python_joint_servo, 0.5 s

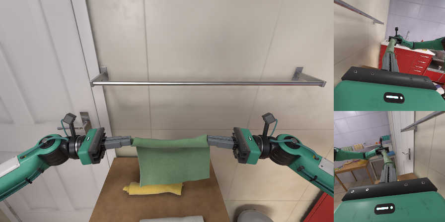R joints 46 58 -44 115 -32 37 110, 537 -133 1152, 14 99 5, 99 -14 0, 2. L joints 49 58 -48 116 -29 36 107, 535 119 1153, 13 -99 6, -99 -13 0, 3. Torso joints 645. Base. Head 0 28. Camera 146 0 1464, 88 0 -47, 0 -100 0
right.servo_j([0.794, 1.018, -0.770, 2.011, -0.553, 0.654, 1.912])
right.gripper.move(0.002)
left.servo_j([0.849, 1.010, -0.844, 2.016, -0.514, 0.623, 1.872])
left.gripper.move(0.003)
torso.move(0.645)
base.move(0.000, 0.000, 0.000)
head.move(0.000, 0.490)

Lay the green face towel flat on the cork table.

right.servo_j([0.801, 1.011, -0.768, 2.000, -0.575, 0.676, 1.875])
right.gripper.move(0.000)
left.servo_j([0.826, 0.988, -0.802, 2.003, -0.566, 0.664, 1.712])
left.gripper.move(0.000)
head.move(-0.002, 0.489)
